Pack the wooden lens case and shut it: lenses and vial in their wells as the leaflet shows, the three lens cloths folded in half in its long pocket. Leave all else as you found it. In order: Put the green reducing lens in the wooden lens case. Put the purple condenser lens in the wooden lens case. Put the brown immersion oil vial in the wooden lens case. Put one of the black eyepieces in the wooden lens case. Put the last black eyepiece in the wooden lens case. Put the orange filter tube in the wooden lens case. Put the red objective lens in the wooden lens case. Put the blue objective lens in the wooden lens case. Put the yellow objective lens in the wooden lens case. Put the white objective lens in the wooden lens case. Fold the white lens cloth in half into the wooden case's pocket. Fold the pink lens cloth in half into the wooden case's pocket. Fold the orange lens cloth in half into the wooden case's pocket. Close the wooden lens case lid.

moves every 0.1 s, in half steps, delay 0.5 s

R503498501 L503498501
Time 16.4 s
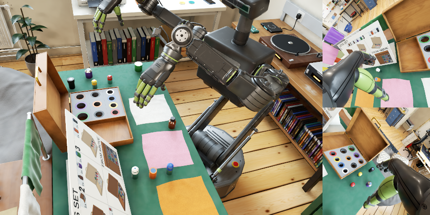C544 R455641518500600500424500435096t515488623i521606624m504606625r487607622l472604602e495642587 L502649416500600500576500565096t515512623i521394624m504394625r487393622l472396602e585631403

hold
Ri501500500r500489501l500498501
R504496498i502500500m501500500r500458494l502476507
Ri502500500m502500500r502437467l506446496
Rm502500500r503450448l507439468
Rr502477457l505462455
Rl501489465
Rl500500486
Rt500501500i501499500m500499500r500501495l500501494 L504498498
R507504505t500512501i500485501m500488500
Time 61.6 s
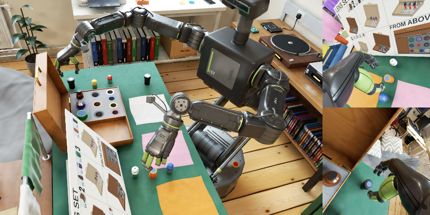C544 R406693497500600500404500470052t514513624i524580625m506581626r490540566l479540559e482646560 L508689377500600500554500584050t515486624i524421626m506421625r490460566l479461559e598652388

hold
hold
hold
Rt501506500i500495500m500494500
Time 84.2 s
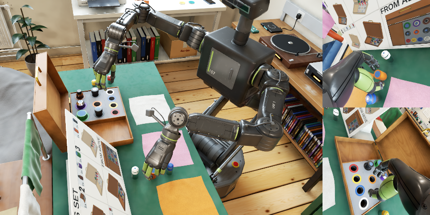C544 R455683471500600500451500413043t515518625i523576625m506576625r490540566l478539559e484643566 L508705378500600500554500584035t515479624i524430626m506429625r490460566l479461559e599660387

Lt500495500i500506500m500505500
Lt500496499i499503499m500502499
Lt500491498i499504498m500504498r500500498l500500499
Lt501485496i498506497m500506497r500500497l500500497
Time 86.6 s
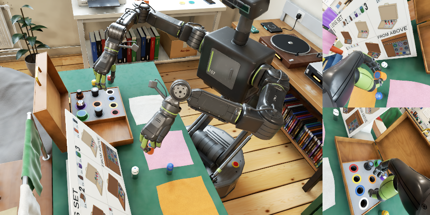C544 R455683471500600500451500413043t515518625i523576625m506576625r490540566l478539559e485643566 L503681392500600500571500571019t515473624i524440626m507437625r490457556l478459551e594648391

L479498562500518500500
L485498547500514500500
L491498533501510502500
L496498518
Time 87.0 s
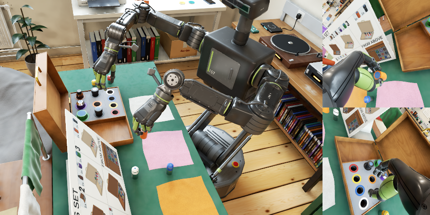C544 R455683471500600500451500413043t515518625i523576625m506576625r490540566l478539559e484643566 L496681409500600500582500558019t515473624i524440626m507437625r490457556l478459551e587648395

hold
Lt503484496i498508497
hold
hold
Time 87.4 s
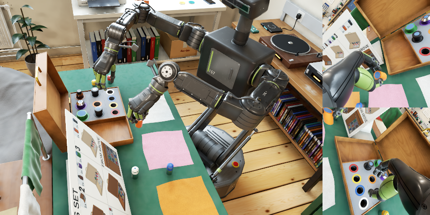C544 R455683471500600500451500413043t515518625i523576625m506576625r490540566l478539559e484643566 L492681420500600500587500549019t515473624i524440626m507437625r490457556l478459551e582648399

hold
hold
hold
hold
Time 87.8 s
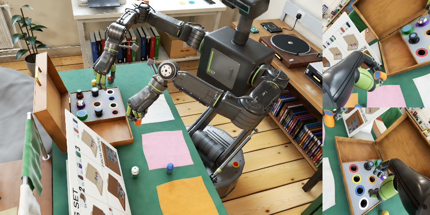C544 R455683471500600500451500413043t515518625i523576625m506576625r490540566l478539559e484643566 L491681420500600500588500548019t516473625i524440626m507437625r490457556l478459551e582648399

B501501496
B503505485
R504498498 B506510469
B509514453
B512517441
B513520434
B514521431
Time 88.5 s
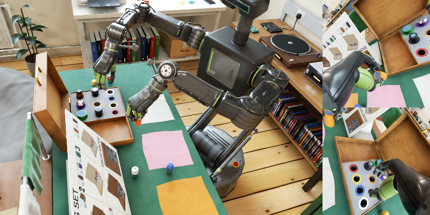C544 R455683472500600500450500413043t515518625i523576625m506576625r490540566l478539559e486643567 L491681421500600500588500548019t516473625i524440626m507438625r490457556l478459551e580648398

B514520432
B513519437
B510516448
B508512461
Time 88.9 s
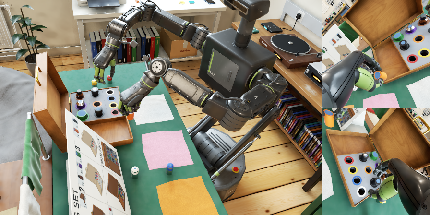C544 R452683486500600500438500422043t515518625i523576625m506576625r490540566l478539559e497643577 L480681431500600500594500534019t516473625i524440626m507438625r490457556l478459551e563648395

B505507476
hold
hold
hold
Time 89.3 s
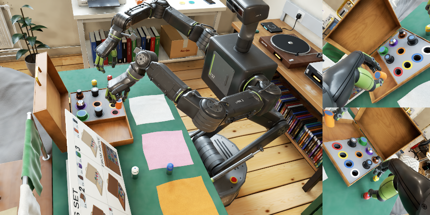C544 R451684506500600500424500435043t515518625i523576625m506576625r490540566l478539559e513643585 L468681445500600500599500515019t516473625i524440626m507438625r490457556l478459551e543648395

hold
hold
Lt501484496i498507498
hold
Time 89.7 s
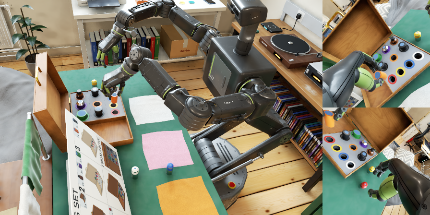C544 R451684512500600500420500440043t515518625i523576625m506576625r490540566l478539559e516643587 L465681451500600500600500509019t516473625i524440626m507438625r490457556l478459551e539648395

hold
L493498504
L481500511499502498500
L465504519499504498500
